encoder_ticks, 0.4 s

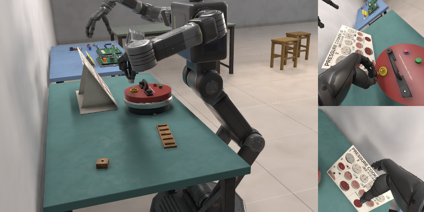R joints 72 83 -46 119 90 -78 16, 394 -347 358, 0 0 -100, 94 34 0, 96, tips 15 -12 123, 21 106 124, 4 106 125, -13 107 122, -28 104 102. L joints 77 19 -88 120 60 -61 30, 294 -98 181, 0 0 -100, -25 97 0, 23, tips 15 -26 125, 24 -63 125, 6 -65 125, -10 -43 56, -22 -42 51. Torso joints 351. Base. Camera 582 1511 609, -24 -91 -34, -96 27 -5
2869,2989,1529,3400,3076,1156,2234,96,15,-12,123,21,106,124,4,106,125,-13,107,122,-28,104,102,2926,2259,1042,3418,2734,1351,2387,23,15,-26,125,24,-63,125,6,-65,125,-10,-43,56,-22,-42,51,351,0,0,2048

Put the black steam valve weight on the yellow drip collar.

2870,2988,1529,3401,3076,1155,2236,96,15,-12,123,21,106,124,4,106,125,-13,107,122,-28,104,102,2918,2214,1032,3396,2732,1357,2371,8,16,-43,120,23,-56,123,6,-57,122,-10,-42,56,-21,-42,51,351,0,0,2048
